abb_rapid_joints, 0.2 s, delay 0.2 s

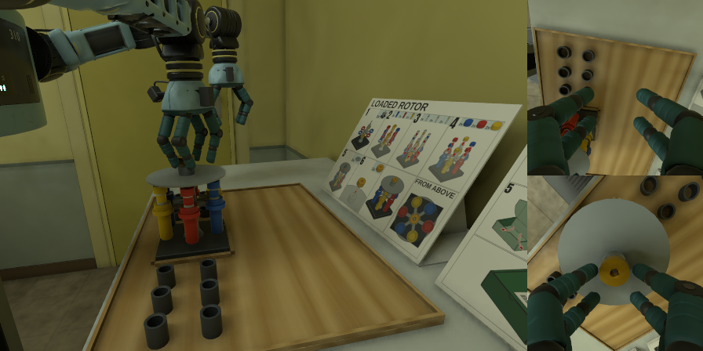R joints 96 37 -94 109 -85 88 -156, 429 -97 184, 0 0 -100, 66 75 0, 36, tips 19 -26 131, 19 26 131, -19 25 131, -19 -26 131. L joints 112 30 -109 87 -71 83 60, 517 127 228, 0 0 -100, 99 14 0, 44, tips 18 30 131, 19 -30 131, -19 -30 131, -19 30 131. Torso joints 700. Base. Camera 449 -638 301, 19 94 -28, 98 -21 -3
T_ROB_R: MoveAbsJ [96.3,36.9,-93.8,109.1,-85.2,88.0,-156.4], vmax, fine, tool0;
T_ROB_R: g_MoveTo 36.0;
T_ROB_R: Set_thumb [18.8,-25.7,130.9];
T_ROB_R: Set_index [18.6,26.5,130.7];
T_ROB_R: Set_middle [-18.6,25.3,131.0];
T_ROB_R: Set_ring [-18.6,-25.8,130.9];
T_ROB_L: MoveAbsJ [112.1,30.2,-109.5,86.6,-70.6,83.2,60.0], vmax, fine, tool0;
T_ROB_L: g_MoveTo 44.5;
T_ROB_L: Set_thumb [18.4,30.3,130.8];
T_ROB_L: Set_index [18.6,-30.3,131.0];
T_ROB_L: Set_middle [-18.6,-30.0,131.2];
T_ROB_L: Set_ring [-18.6,29.9,130.8];
Set_torso [700.5];
Set_base [0.0,0.0,0.0];

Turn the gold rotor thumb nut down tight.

T_ROB_R: MoveAbsJ [96.0,36.2,-93.6,108.3,-85.7,88.4,-165.0], vmax, fine, tool0;
T_ROB_R: g_MoveTo 12.4;
T_ROB_R: Set_thumb [18.8,-10.3,127.0];
T_ROB_R: Set_index [18.6,6.2,125.4];
T_ROB_R: Set_middle [-18.6,4.5,125.1];
T_ROB_R: Set_ring [-18.6,-5.1,125.0];
T_ROB_L: MoveAbsJ [112.0,30.1,-109.5,86.5,-70.6,83.3,59.9], vmax, fine, tool0;
T_ROB_L: Set_thumb [18.4,30.4,130.8];
T_ROB_L: Set_index [18.6,-30.2,130.8];
T_ROB_L: Set_middle [-18.6,-30.3,130.6];
T_ROB_L: Set_ring [-18.6,30.2,130.7];
